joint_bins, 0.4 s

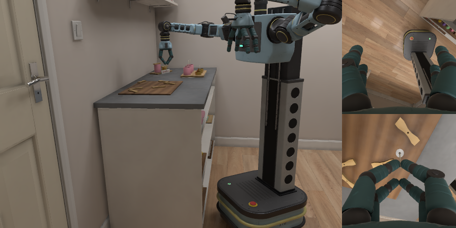R joints 72 94 -66 100 -87 96 17, 384 -508 983, 1 0 -100, -98 20 0, 0, tips 18 -6 131, 19 10 131, -19 7 130, -19 -8 130. L joints 144 75 -117 124 -64 104 -41, 349 289 1095, 0 0 -100, 0 -100 0, 112, tips 19 66 131, 19 -66 131, -19 -66 131, -19 66 131. Torso joints 672. Base. Camera 1021 1285 1171, -33 -90 -27, -93 35 -4

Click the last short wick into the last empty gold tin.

128 129 128 128 128 128 128 0 128 128 128 128 128 128 128 128 128 128 128 128 128 128 128 128 128 128 128 255 128 128 128 128 128 128 128 128 128 128 128 128 128 128 128 127
